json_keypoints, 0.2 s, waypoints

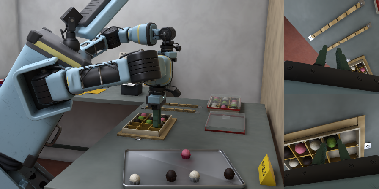R 473 -86 39, 0 0 -100, -41 -91 0, 31. L 590 305 171, 0 0 -100, 35 -94 0, 25. Base. Camera 221 -1430 458, 14 97 -22, 99 -14 1
{"right": {"points": [473.2, -85.9, 159.2, 483.1, -62.5, 39.2, 462.3, -109.3, 39.2]}, "left": {"points": [590.8, 304.6, 291.5, 598.3, 283.4, 171.4, 582.3, 325.7, 171.5]}, "base": [0.0, 0.0, 0.000]}

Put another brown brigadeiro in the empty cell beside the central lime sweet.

{"right": {"points": [471.9, -94.4, 177.2, 481.8, -71.0, 57.2, 461.0, -117.8, 57.2]}, "left": {"points": [590.8, 304.5, 291.5, 598.2, 283.4, 171.5, 582.2, 325.7, 171.6]}}
